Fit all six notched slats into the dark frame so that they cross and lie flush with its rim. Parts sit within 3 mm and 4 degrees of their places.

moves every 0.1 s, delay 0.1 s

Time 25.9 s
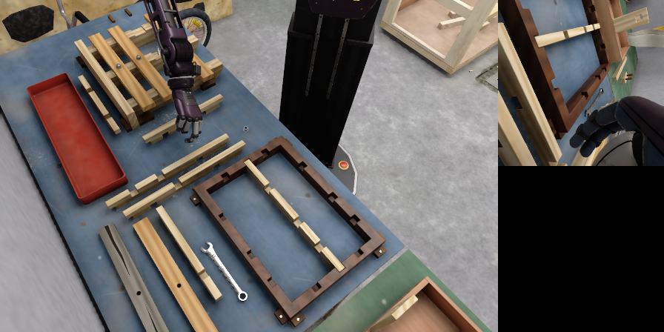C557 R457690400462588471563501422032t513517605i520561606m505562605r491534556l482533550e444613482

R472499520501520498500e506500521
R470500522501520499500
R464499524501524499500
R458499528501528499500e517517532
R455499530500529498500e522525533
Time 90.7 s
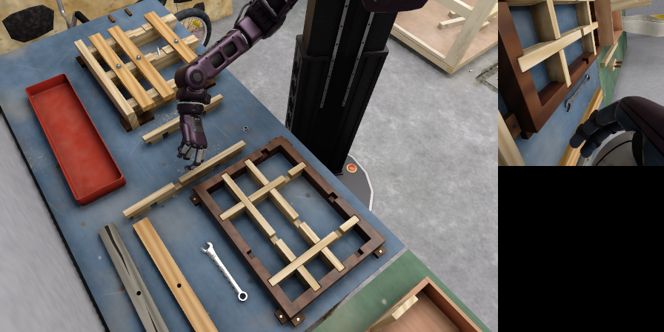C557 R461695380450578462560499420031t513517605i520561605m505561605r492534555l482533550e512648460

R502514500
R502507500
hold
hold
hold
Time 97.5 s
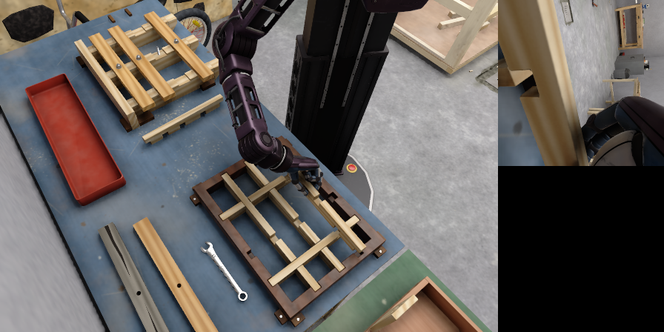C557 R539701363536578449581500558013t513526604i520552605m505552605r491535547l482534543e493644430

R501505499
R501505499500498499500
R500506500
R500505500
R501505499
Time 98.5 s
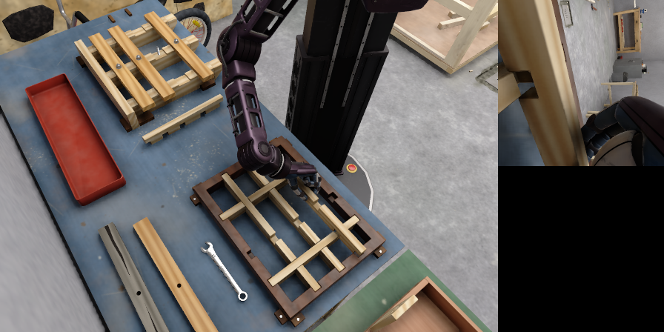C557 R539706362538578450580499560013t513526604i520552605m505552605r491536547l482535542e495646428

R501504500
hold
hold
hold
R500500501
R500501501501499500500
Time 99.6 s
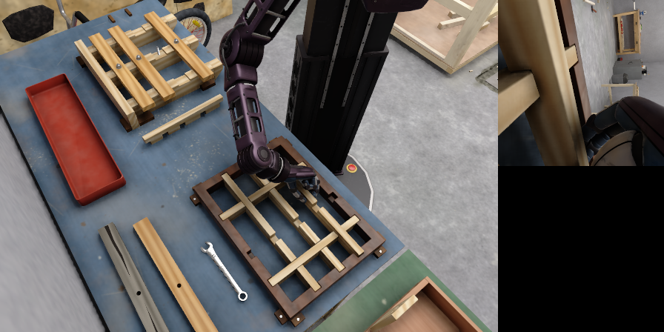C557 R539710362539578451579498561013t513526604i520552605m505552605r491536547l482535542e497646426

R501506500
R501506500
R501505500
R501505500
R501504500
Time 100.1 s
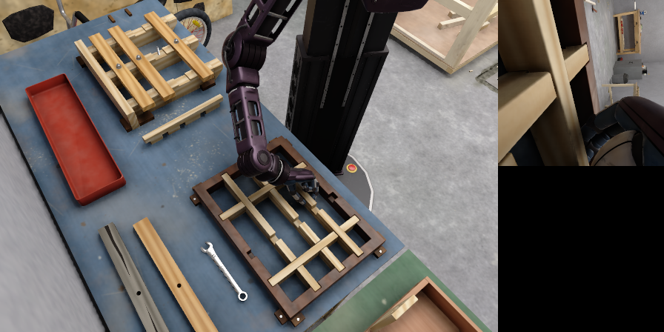C557 R539713362539578451579498561013t513526604i520552605m505552605r491536547l482535542e498647425

hold
hold
R501500500
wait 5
Rt500507498i500497499m500496498
R501499500t500501500i500499500m500499500
Rt500498500i500502500m500502500
R500498500t500496500i500504500m500504500
R500495500t500493500i500508500m500509500r500500501l500500501
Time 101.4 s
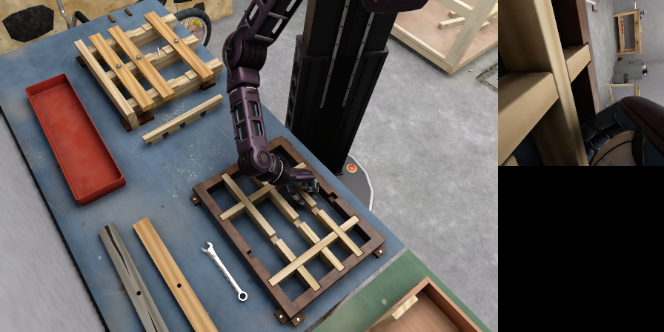C557 R539713363539578451579498561017t512524604i520553605m505553605r491536547l482535542e498647425

R501490500i500508500r500499503l500499503
R501482500i500505500r500498507l501498506
R501474500e483489504
R500468501500499501500r500500503l500500503e476484502
R497466503501498501500r500500502l500500501e476483502
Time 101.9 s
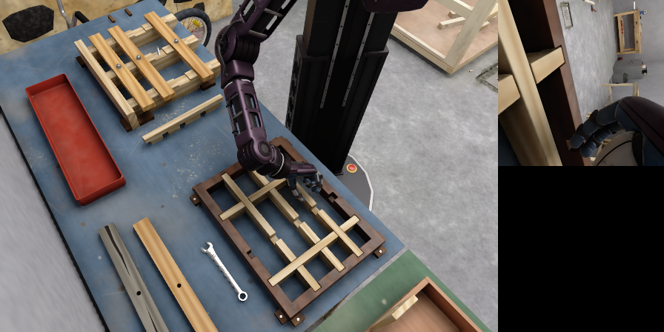C557 R539704362539578451579499561031t512517604i520561605m505561605r492534553l482533548e494645427

R490471508503494502500r500500502l500500502e476480499
R483477514505490504500l500500501e471473492
R473486522507485508500l500500501e465463485
R465493528509481510500e466458481
R461497531510478512500e472458480
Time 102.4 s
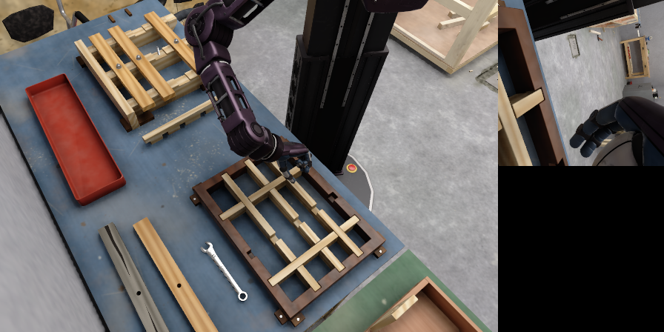C557 R529692370538585464568501574031t512517604i520561605m505561605r492534555l482533550e479631425

R459498533510477514500e478461481
R459499534508477514500e483465484
R459499535507477515500e486467488
R459499535506476516500e489470490
R460500535505477517500e492476494
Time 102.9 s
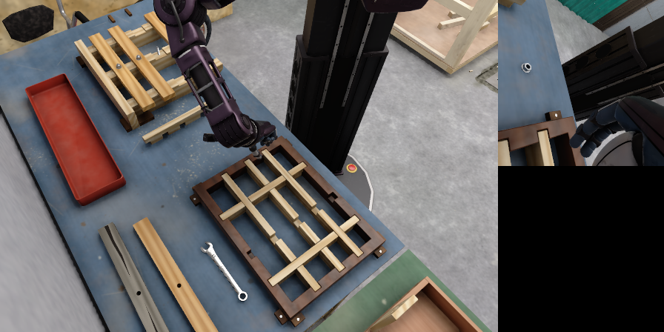C557 R507692389523597491532501595032t512517604i520561605m505561605r492534555l482533550e467611416

R460500535503477517500e493480501
R460500536502477517500
R461500536501477516500
R461500536499477517500
R460500537498477517500
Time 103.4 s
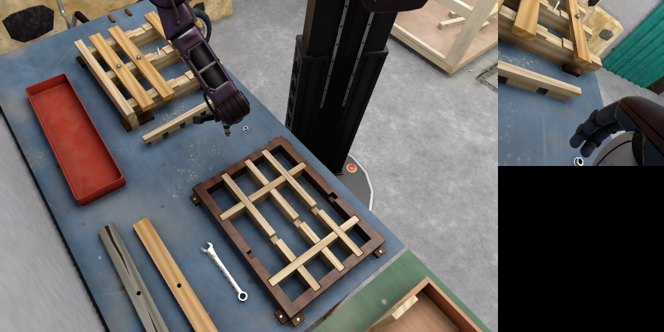C557 R486692406499600499495501600032t512517604i520561605m505561605r492534555l482533550e463600417

R461500537496477516500
R460500537495477516500
R461501536494478515500
R466505532494480513500
R473510526494483511500
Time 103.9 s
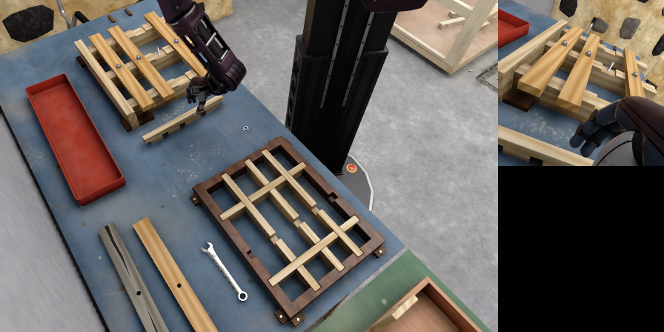C557 R462692427471594483451501587032t512517604i520561605m505561605r492534555l482533550e461593422

R482515518496489507500
R490517511498494504500
R496514505499497502500
R500510501
hold
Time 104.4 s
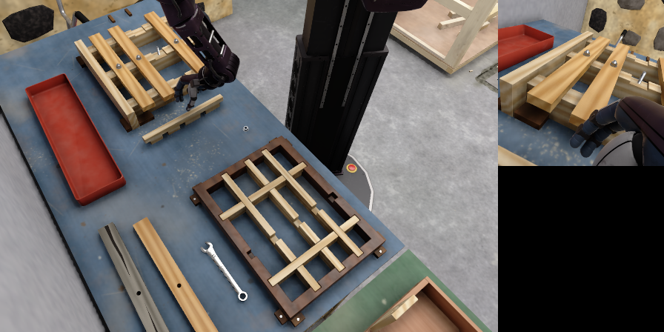C557 R454700434466590473438500579032t512517604i520561605m505561605r492534555l482533550e462600426

R501502499
hold
hold
R501504500
R501510500
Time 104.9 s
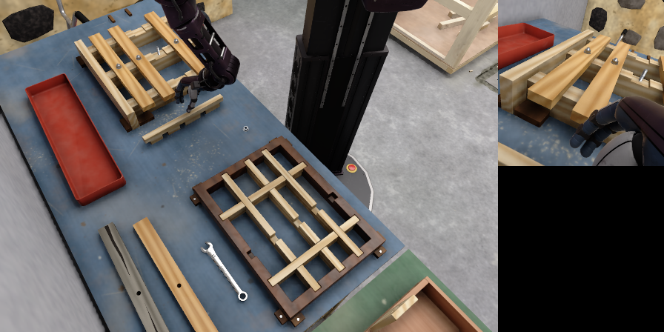C557 R454701434466590473439500579032t512517604i520561605m505561605r492534555l482533550e462601426

R501517500
R501521500
R501520500
R501516499
R501511499
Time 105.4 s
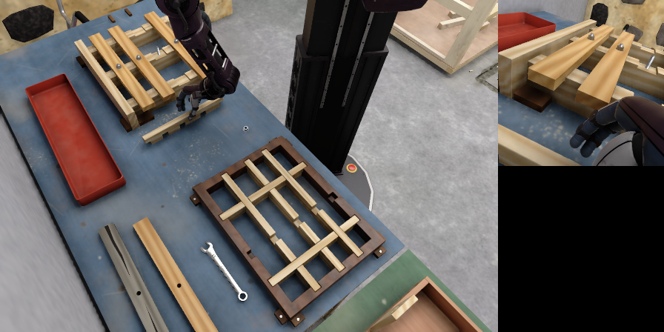C557 R454710434466590473439500579032t512517604i520561605m505561605r492534555l482533550e465609427

R501506500
R501502500
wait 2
Rt500505500i500495500m500495500
hold
Rt500505500i500495500m500495500
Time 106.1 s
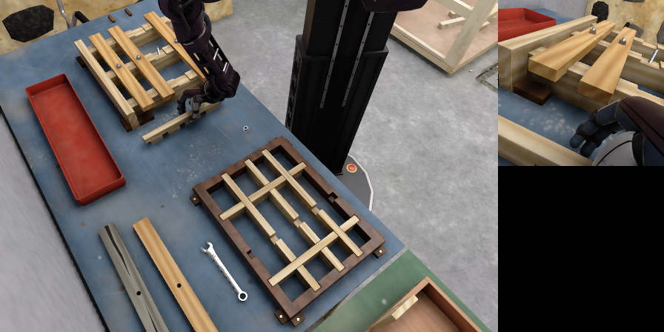C557 R454713434466590473439500579030t512518604i520560605m505561605r492534555l482533550e466612428

Rt500504500i500495500m500495500
Rt500504500i500495500m500495500
Rt500504500i500495500m500495500
Rt500504500i500495500m500495500
Rt500499500i500499500m500494500
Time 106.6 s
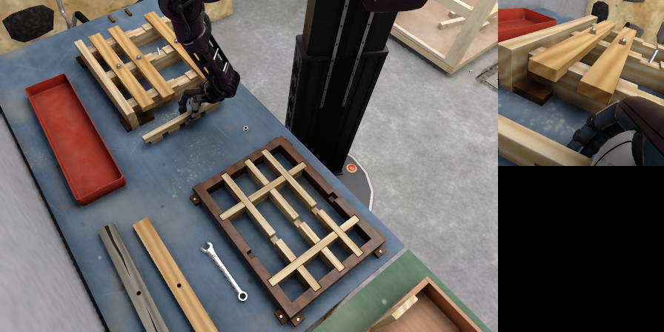C557 R454713434466590473439500579016t513524605i520552606m505553606r492534555l482533550e466612428

Rt500506498i499498499m500498499
R501499499t501512496i499496498m500497497r500500498l501500498
R501496499t502517495i499494498m500496497
R501492499t501514496m500494497r500500497
R501485500i499493498l501500498
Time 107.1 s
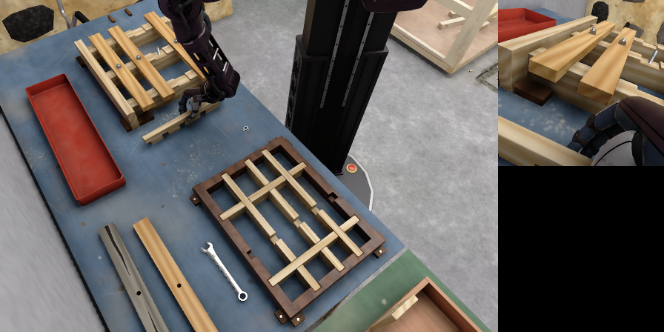C557 R454712434466590473439500579014t513525604i520551605m505552605r492534554l482533548e466611428

R501478500r500500498
R501470500500500501500r500500498l500500498
R501464500
R501460500t502513496r500500498l500500498
R501460500
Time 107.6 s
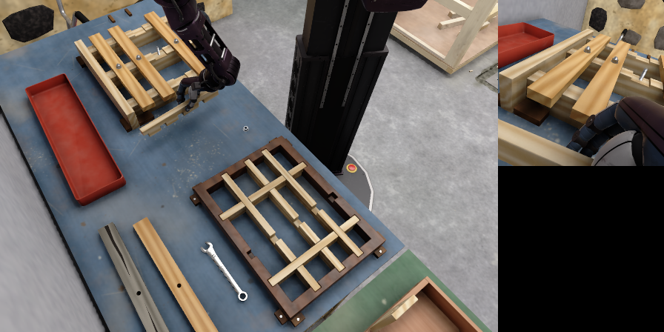C557 R454699434466590473439500579013t512525604i520551605m506552605r492534551l482533546e462600426

R500460499r500500498l500501498
R500460499
R501460499
R501460500r500501499l500501499
R501461500
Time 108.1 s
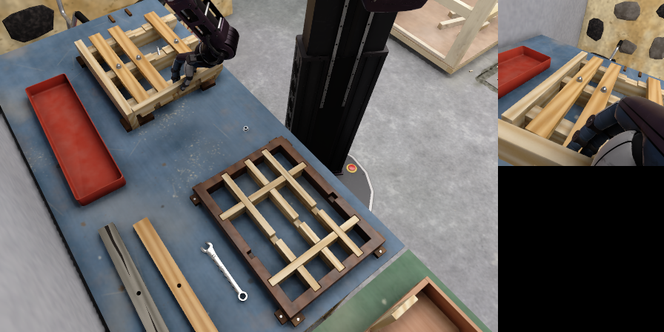C557 R454678434466590473439500579013t513525604i520551605m506552605r492533549l482534544e460580422

R502462499500499500500
R503466497500495500500
R505472494500490500500r500501499
R507480491500483500500
R509489487500476500500e501495501
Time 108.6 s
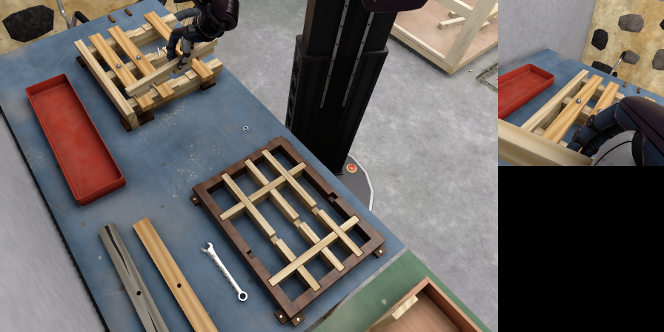C557 R455660433468590471433500574013t513525604i520551605m506551605r492535548l482535543e463562418

R511495485499471501500
R512498483499469501500
R512500483500468500500e498506503
R513500482500467500500e498502509
R513500482499467500500e499500508
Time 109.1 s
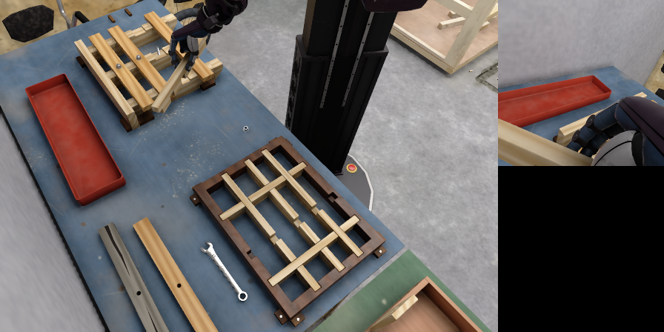C557 R461657425486590459405500532013t513525604i520551605m506551605r492535547l482535543e462563418

R513500482499467500500
R512499482500467500500
R512499481500467500500
R512499480499467500500
R512500480499467500500
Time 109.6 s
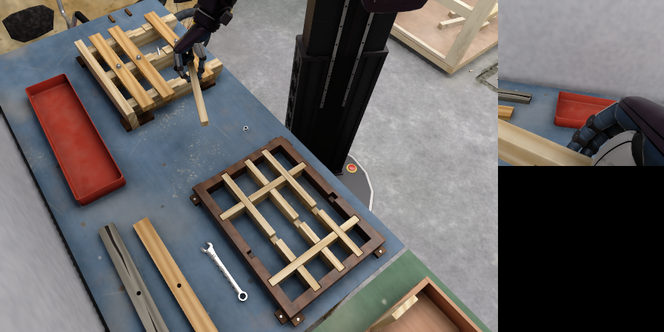C557 R468657415513590458404500472013t513525604i520551605m506551605r492535547l482535543e463562419

R512500481500467500500
R512499481500467500500
R513499480500468500500
R513499479500467500500
R513499480500467500500
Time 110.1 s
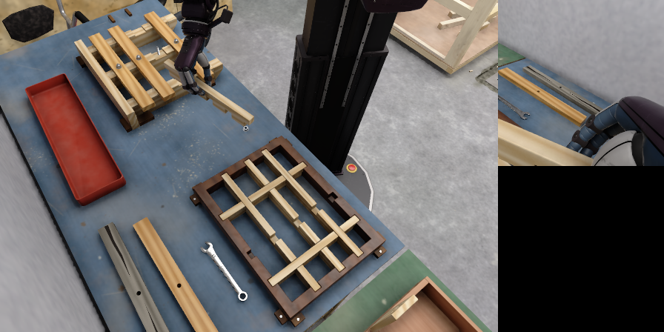C557 R474657405535590472437500422013t513525604i520551605m506551605r492535547l482535543e464558416

R513499480500467500500
R513499480500468499500
R514499479500468499500
R513499481500470500500
R512499483500473500500
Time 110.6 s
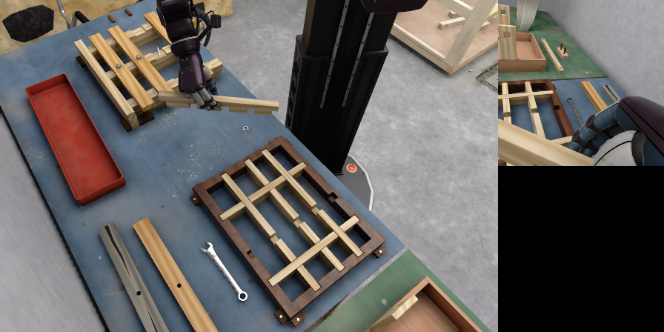C557 R481657395545589497493500400013t513525604i520551605m506551605r492535547l482535543e467554412

R510499487500478500500
R507499491500485500500
R504499495499492500500
hold
hold
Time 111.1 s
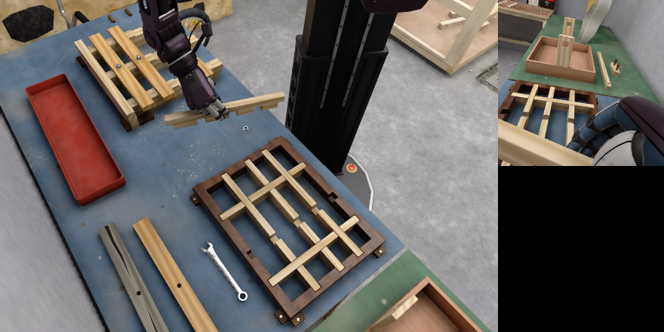C557 R485657390543589512527500404013t513525604i520551605m506551605r492535547l482535543e468554408

hold
hold
hold
R503499500
Rt503513496m499493497r499501500
hold
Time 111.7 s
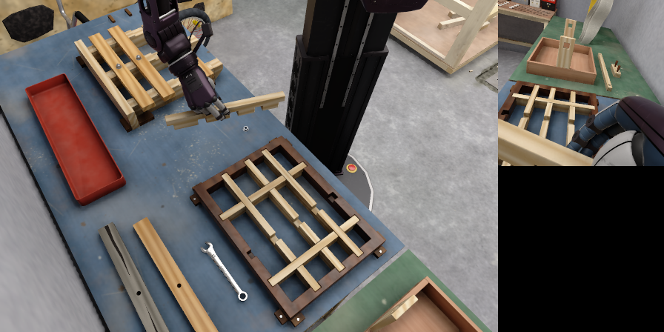C557 R486657390544589512527500404013t513525604i520551605m506551605r492535547l482535543e468554408

R501500500
hold
B500500501
B504502509
B512504525
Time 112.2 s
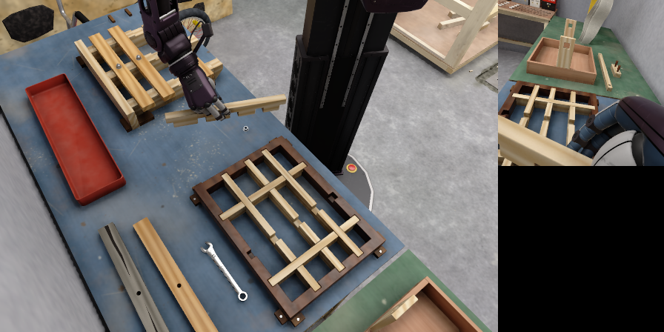C557 R486657390543589512527500404013t514525604i520551605m505551605r491536547l482535543e468554408

B520508542
B527511556
Rt501513497m500495498 B531513565
B532513567
B530512565
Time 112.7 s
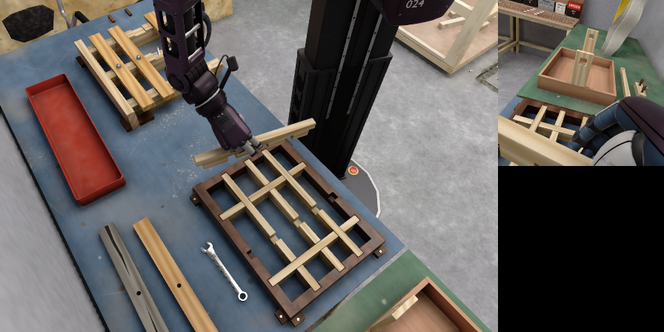C557 R505657362541589520544500410013t514525604i520551605m505551605r491536547l482535543e482554381

B527511558
B521509544
B513505527
hold
hold
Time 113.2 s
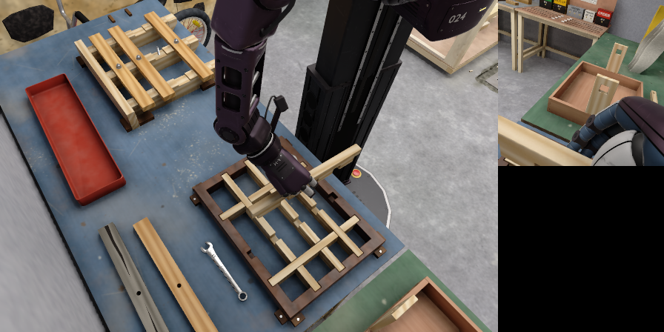C557 R527657342537589526558500419013t513525605i520551605m505551605r491536547l482535543e503554354

Rt500513496
hold
hold
hold
hold
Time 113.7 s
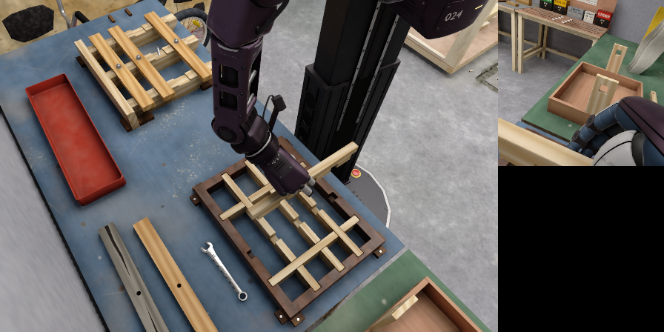C557 R527657343537589526558500419013t513525605i520551605m505551605r491536547l482535543e503554353

hold
hold
hold
R502503499
R501508499
R501516500
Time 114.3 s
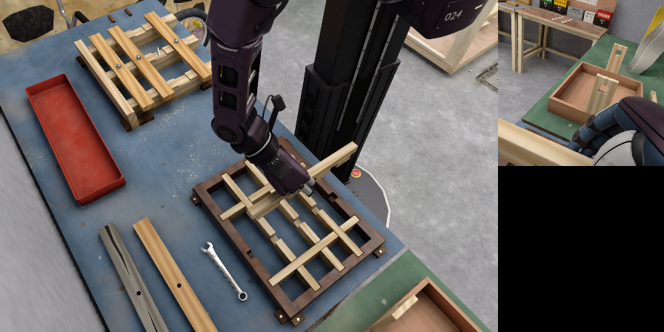C557 R527657343537589526558500419013t512525605i520551605m505551605r491536547l482535543e503555353

R502522500
R502529499
R501534499501500500500
R501536499
R501536499
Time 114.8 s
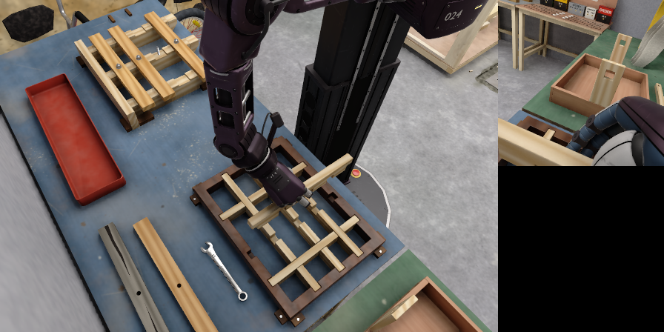C557 R527668343537589526558500419013t512525605i520551605m505551605r491536547l482535543e497567356

R502536499500501500500
R502536499
R501536499500500500500
R501536499
R501532499500500500500
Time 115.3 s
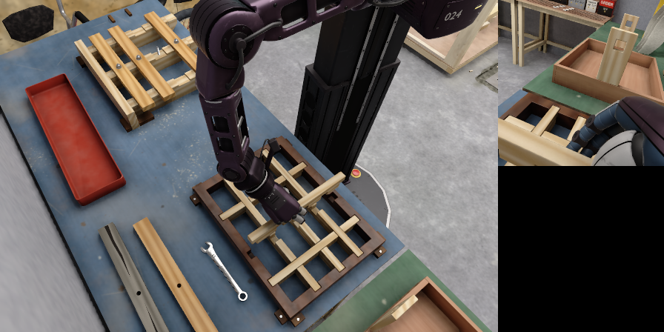C557 R527690343538588527558500419013t512525605i520551605m505551605r491536547l482535543e492588364

R501526499
R502518499
R502511499
R501505499
hold
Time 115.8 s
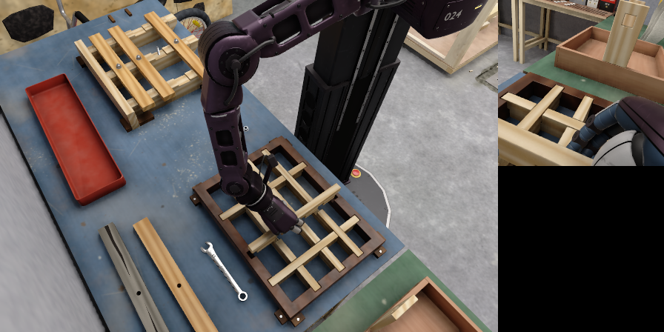C557 R527702343538588527558500419013t512525605i520551605m505551605r491536547l482535543e492602370

R501500500
hold
Rt502513496
R501500499501500500500
R501501498e502500496
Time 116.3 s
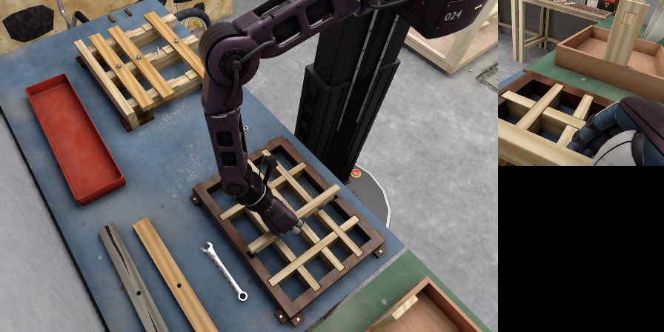C557 R527702343538588527558500419013t512525605i520551605m505551605r491536547l482535543e492603370

R502502498501501500500e502501496
R502503499e502503496
R501505500
R501506499
R501506499
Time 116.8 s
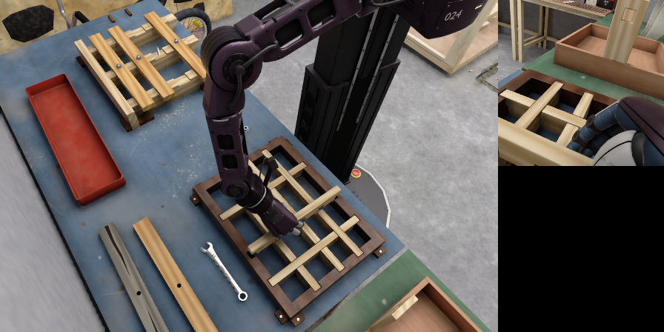C557 R527704342539588528557501418013t513525605i520551605m505551605r491536547l482535543e493604368

R501506500
R501506500
R501506499
R501505499
R501506500
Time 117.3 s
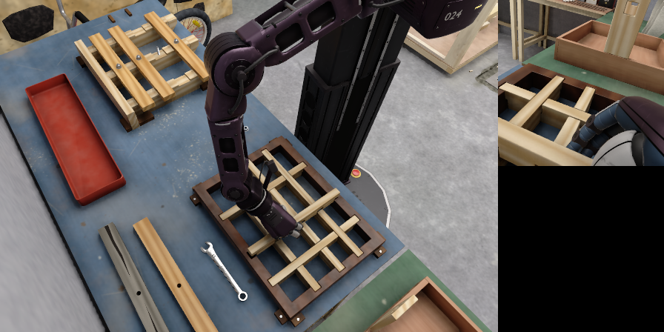C557 R527707342539588528557501418013t513525605i520551605m505551605r491536547l482535543e494607369

R502506500
R501506499e503505498
R501506499e503505497
R501499500e498499503
Re497496503
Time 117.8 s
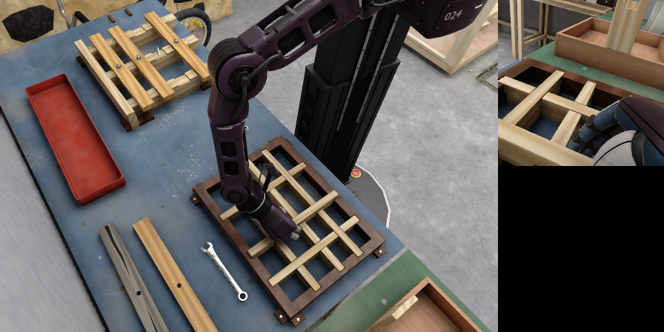C557 R527710342539588528557501418013t513525605i520551605m505551605r491536547l482535543e496610369

hold
R502500499
hold
hold
hold
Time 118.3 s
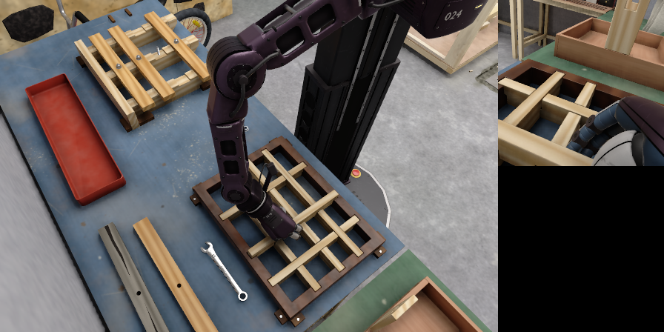C557 R527709342539588528557501418013t512525605i520551605m505551605r491536547l482535543e495609369

hold
R502501499
hold
R502501499500499500500e502500496
Re502500495
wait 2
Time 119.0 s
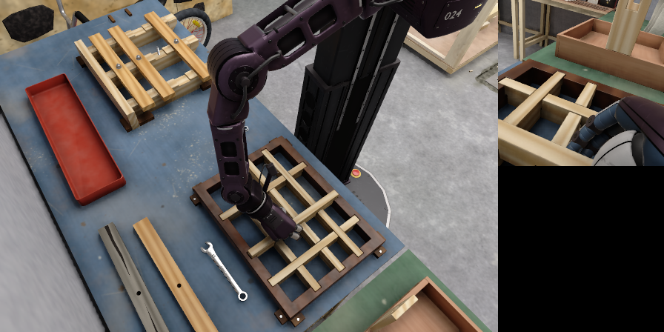C557 R527709342539588528558501419013t512525605i520551605m505551605r491536547l482535543e496609368

R501501500500501500500
Re501500497
R501502500
hold
R501502500
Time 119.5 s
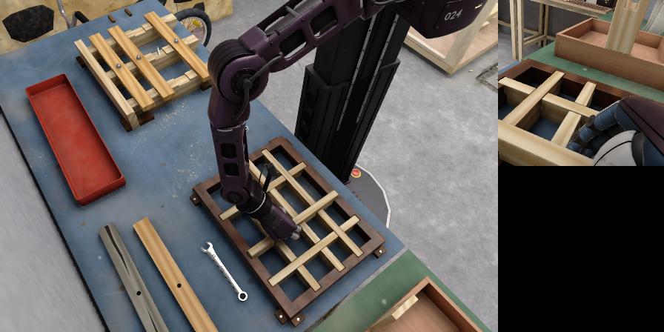C557 R527709342539588528557500418013t512525605i520551605m505551605r491536547l482535543e496609367

R501504499
R502505499
R502506500e504505497
R502506500e504505496
R502506500t503514496i499494498
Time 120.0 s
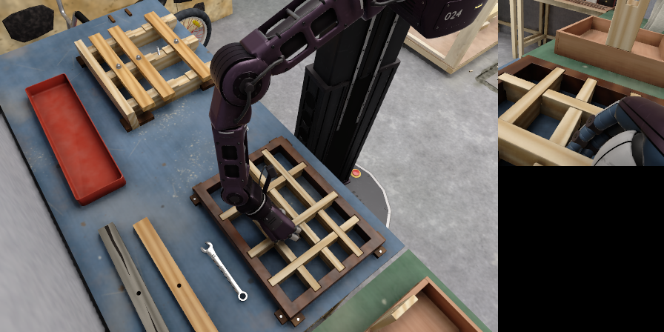C557 R527711342539588528557501418013t512525605i520551605m505551605r491536547l482535543e497611367

R502504500
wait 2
Rt502510498i499496499m499496499
Rt501503500i500499500m500499500
Rt500499500i500501500m500501500
R501499499t500497500i500503500m500503500e501497496
R501496500t500495500i500507500m500506500
